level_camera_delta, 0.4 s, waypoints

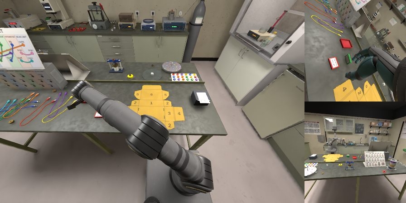R -337 454 372, -3 100 4, -55 -5 83, 40, tips 13 13 105, 20 66 105, 5 65 105. Base. Head 0 50. Camera 687, 0 77 64, 100 0 0

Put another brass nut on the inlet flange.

R500500500t500500500i500500500m500500500 B499622500
